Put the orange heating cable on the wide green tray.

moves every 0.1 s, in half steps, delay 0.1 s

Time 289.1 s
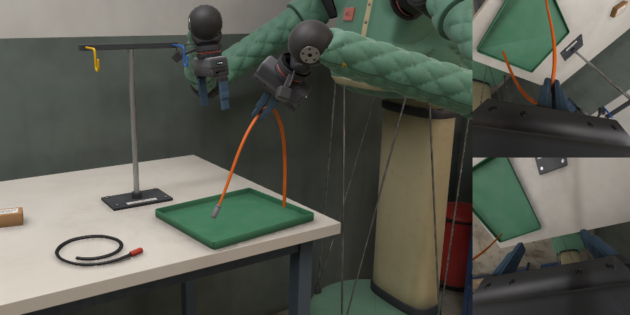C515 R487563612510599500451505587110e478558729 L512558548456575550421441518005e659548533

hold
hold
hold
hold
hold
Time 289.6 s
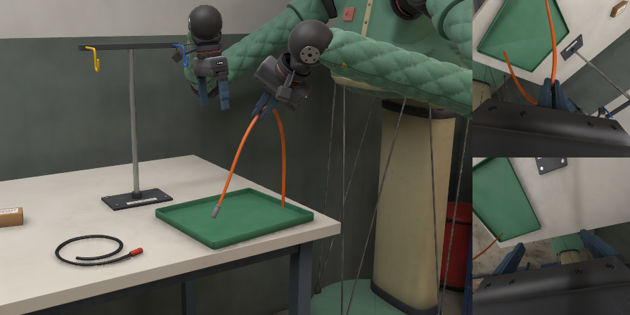C515 R487563612510599500451505587110e478558729 L512558548456575550421441518005e659548533

hold
hold
hold
hold
hold
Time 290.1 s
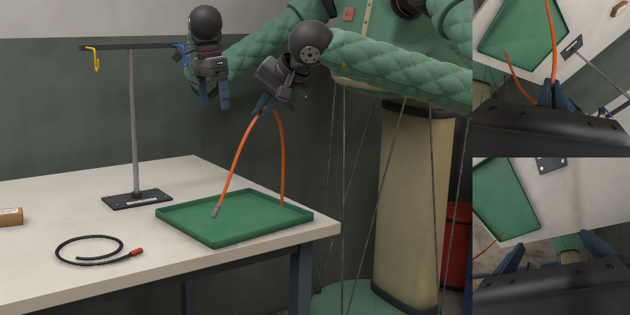C515 R487563612510599500451505587110e478558729 L512558548456575550421441518005e659548533

hold
L501504504
L503512506497500500500
L501524513496500498500
L498534518493500495500
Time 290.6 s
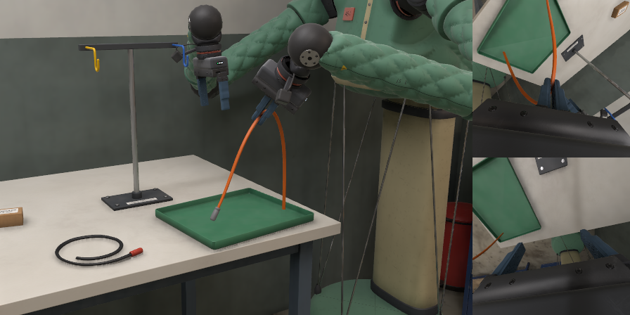C515 R487563612510599500451505587110e478558729 L513560548456575549421442519005e659549534

L490542528490500492500
L481544536486500491500
L471546545484500488500
L464546549484500488500
L460548548481500488500
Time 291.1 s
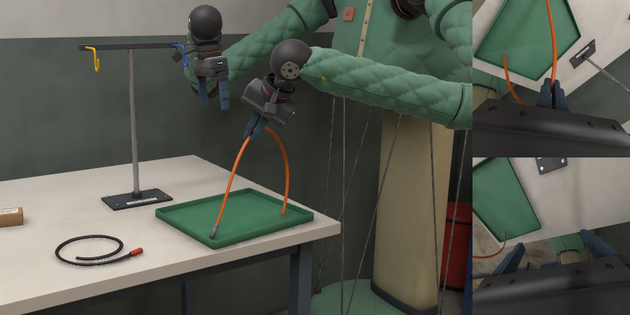C515 R487563612510599500451505587110e478558729 L507573557463584540416451525005e653553535

L460550545481500488500
L461552544481498488500
L464554541484498488500
L464556538482500486500
L466556534481500488500
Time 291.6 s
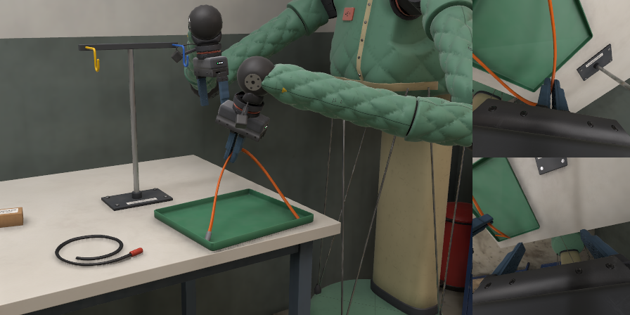C515 R487563612510599500451505587110e478558728 L496589569474593525411467531005e636560539

L470558530481500488500
L473562527482500486500
L475560523484500488500
L479556519485500489500
L484550515488500492500
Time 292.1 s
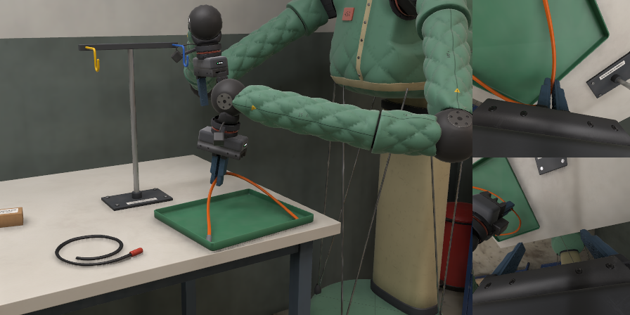C515 R487563612510599500451505587110e478558728 L488606575486599509408483536005e620566545

L490542509490500495500
L494534508493500495500
L497528506496500496500
L498518504e483502508
L500510506497500500500
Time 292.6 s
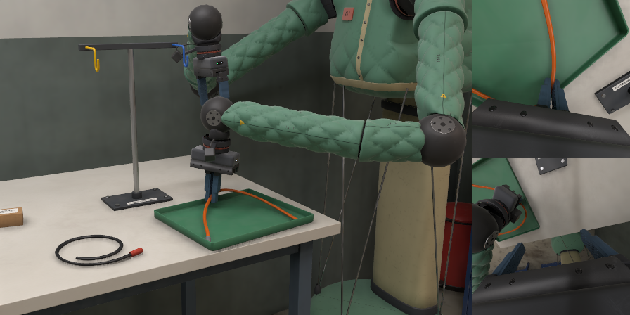C515 R487563612510599500451505587110e478558728 L485617577491600503407491536005e614570549

L500502503
hold
hold
L501496501500502500511
hold
L501496501500500500500
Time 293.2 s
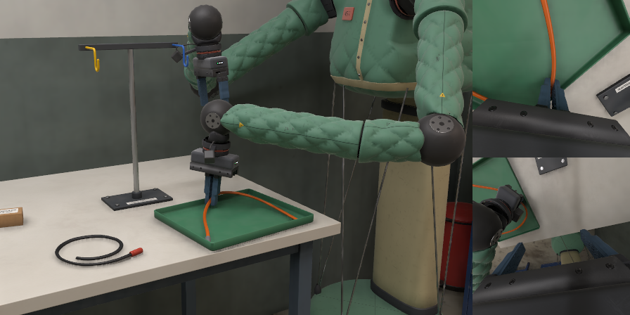C515 R487563612510599500451505587110e478558728 L485618577491600501408491537005e614569549

hold
hold
L501490501
L504482499
L509468492
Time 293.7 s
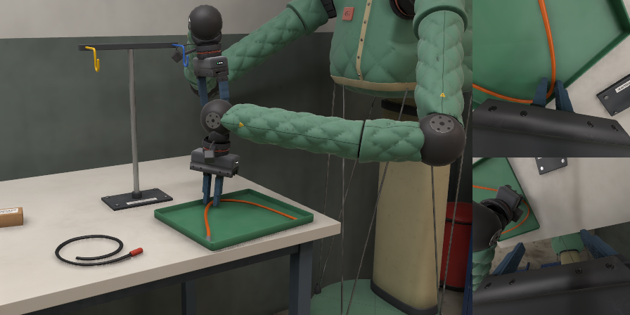C515 R487563612510599500451505587110e478558728 L485618577491600502407491537016e614569549

L513454485501500499508
L521444473
L529438460499500499518
L535434449
L538434444500500500508
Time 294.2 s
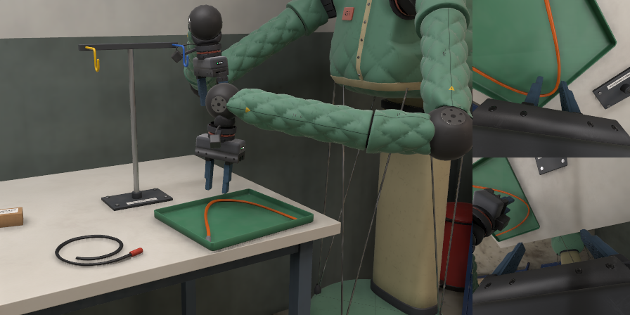C515 R487563612510599500451505587110e478558728 L490606571492600502407491537034e618564544

L536440448
L530448456500500500503
L520462468
L514476482e502484490
L507488493
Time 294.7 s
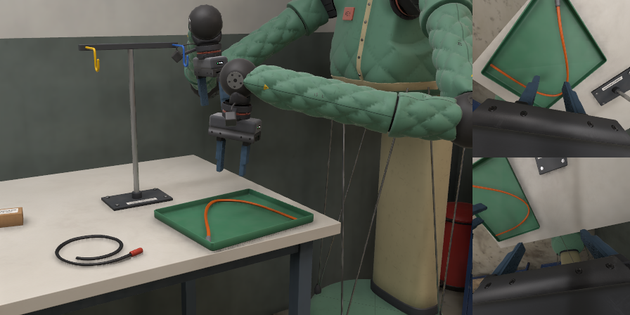C515 R487563612510599500451505587110e478558728 L498592557491600502407491537045e627556537

hold
hold
hold
hold
hold
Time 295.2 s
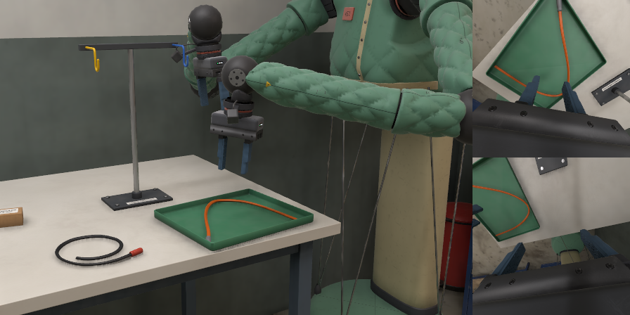C515 R487563612510599500451505587110e478558728 L499591556491600502407491537045e628554536

hold
hold
hold
hold
hold
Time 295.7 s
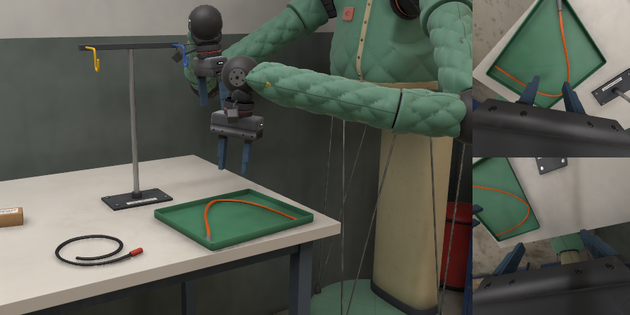C515 R487563612510599500451505587110e478558728 L499591556491600502407491537045e628554536

done
